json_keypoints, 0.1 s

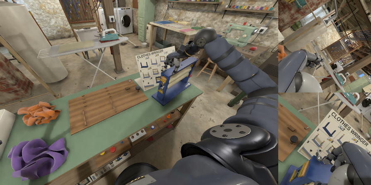R 480 -412 275, 0 0 -100, 99 13 0, 25, tips 15 20 124, 14 77 126, 6 44 74, -10 40 66, -21 39 60. L 416 340 290, 67 -72 17, -73 -68 -3, 96, tips 15 12 123, 21 -106 124, 4 -106 125, -13 -107 122, -28 -104 102. Base. Head -26 46. Camera 125 -35 582, 63 -30 -72, -43 -90 0
{"right": {"points": [479.5, -412.5, 394.7, 457.2, -415.4, 274.7, 501.9, -409.4, 274.7], "thumb": [15.3, 20.4, 124.2], "index": [14.4, 77.2, 125.6], "middle": [6.1, 43.7, 74.1], "ring": [-9.8, 40.0, 65.8], "little": [-21.4, 38.7, 59.7]}, "left": {"points": [335.5, 427.1, 269.2, 373.5, 300.7, 288.1, 458.1, 380.0, 291.6], "thumb": [15.0, 12.0, 123.1], "index": [21.1, -105.6, 124.2], "middle": [4.0, -106.2, 125.3], "ring": [-12.5, -106.9, 121.5], "little": [-28.1, -104.4, 102.2]}, "base": [0.0, 0.0, 0.000], "head": [-0.450, 0.798]}

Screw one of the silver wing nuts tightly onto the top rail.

{"right": {"points": [470.7, -403.1, 395.0, 455.7, -402.4, 275.0, 486.0, -403.6, 275.0], "thumb": [15.4, 20.4, 124.2], "index": [15.9, 65.2, 124.6], "middle": [6.0, 43.8, 74.2], "ring": [-9.9, 40.0, 65.7], "little": [-21.0, 39.2, 59.4]}, "left": {"points": [333.9, 427.1, 269.7, 371.9, 300.7, 288.7, 456.5, 380.0, 292.3]}, "base": [-0.1, 0.0, 0.000]}
